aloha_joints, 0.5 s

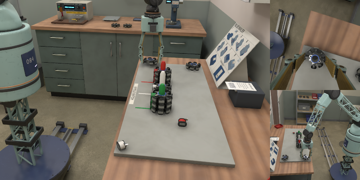R joints -20 52 106 -6 23 -73, 740 247 903, 0 -4 -100, 99 16 -1, 86. Torso joints 262. Base. Camera 807 -1071 1384, -10 88 -46, 99 12 1
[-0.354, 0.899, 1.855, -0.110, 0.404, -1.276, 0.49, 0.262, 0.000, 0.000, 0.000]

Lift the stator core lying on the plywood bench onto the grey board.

[-0.318, 0.899, 1.875, -0.016, 0.368, -1.391, 0.44, 0.262, 0.000, 0.000, 0.000]
